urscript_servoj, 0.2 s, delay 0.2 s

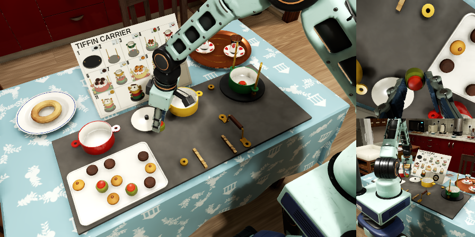R joints -32 41 -2 100 8 29 -21, 503 299 132, 13 13 -98, -71 70 0, 36. Torso joints 392. Base. Camera -50 495 829, 58 -28 -76, -46 -89 -2
servoj([-0.5658, 0.7168, -0.0311, 1.7420, 0.1326, 0.5088, -0.3606])
rq_move(189)
set_torso([0.392])
set_base([0.000, 0.000, 0.0000])

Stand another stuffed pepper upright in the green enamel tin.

servoj([-0.3132, 0.6713, -0.0032, 1.7968, 0.1586, 0.5195, -0.6153])
rq_move(195)
